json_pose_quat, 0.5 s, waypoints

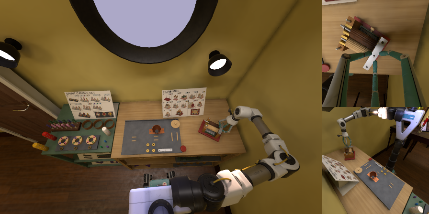R 456 -584 137, 4 7 -100, -55 -83 -8, 27, tips 0 -19 202, 17 10 199, -18 10 199. Base. Camera 44 -20 1185, 54 -4 -84, -8 -100 -1
{"arm": {"position": [0.456, -0.584, 0.137], "rotation": [0.038, -0.957, 0.286, -0.008], "gripper": 0.027, "thumb": [0.000, -0.019, 0.202], "index": [0.017, 0.010, 0.199], "middle": [-0.018, 0.010, 0.199]}, "base": [0.000, 0.000, 0.000]}

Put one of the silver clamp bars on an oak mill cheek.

{"arm": {"position": [0.455, -0.584, 0.121], "gripper": 0.012, "thumb": [0.000, 0.003, 0.195], "index": [0.010, -0.005, 0.195], "middle": [-0.009, -0.006, 0.194]}}
